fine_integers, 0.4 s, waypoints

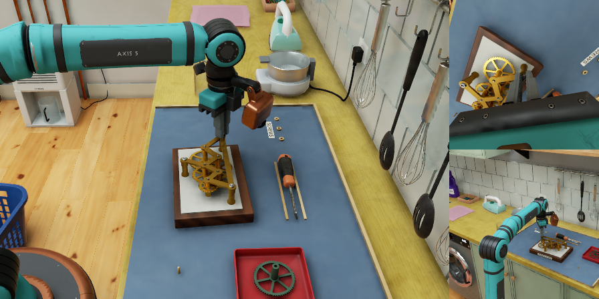R 682 135 104, 0 1 -100, 64 76 0, 9. Camera 654 -714 694, 3 79 -61, 100 -4 1
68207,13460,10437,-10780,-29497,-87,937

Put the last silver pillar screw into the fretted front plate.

68220,13456,10510,-24144,-20065,-4,641
